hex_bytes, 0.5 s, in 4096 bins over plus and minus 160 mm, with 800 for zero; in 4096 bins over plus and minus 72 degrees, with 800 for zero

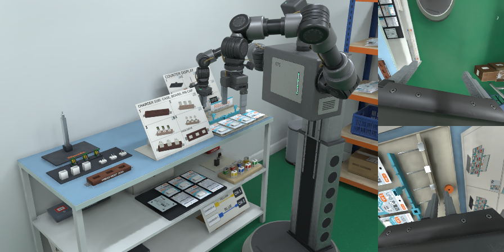R 73 813 2359, 0 100 0, -71 0 71, 16. L 151 470 1351, 0 100 0, 45 0 -89, 110. Base. Camera 1703, -1 38 93, 100 2 0

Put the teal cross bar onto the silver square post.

4783F583E8007FF80EDBE8008008008008008000007FF8007FF
